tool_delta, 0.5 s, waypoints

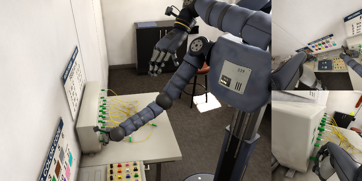R -219 846 818, -44 90 4, -1 -5 100, 0, tips 17 36 106, 18 56 108, 7 45 63, -10 42 56, -22 42 51. L 89 316 657, 0 100 0, 84 0 54, 96, tips 15 12 123, 21 -106 124, 4 -106 125, -13 -107 122, -28 -104 102. Base. Camera 1787, -2 53 85, 100 5 0

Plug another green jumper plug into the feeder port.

R506499502500500500501t503518489i504482487m500500500r500500500l500500500 L500500500500500500500 B500500500
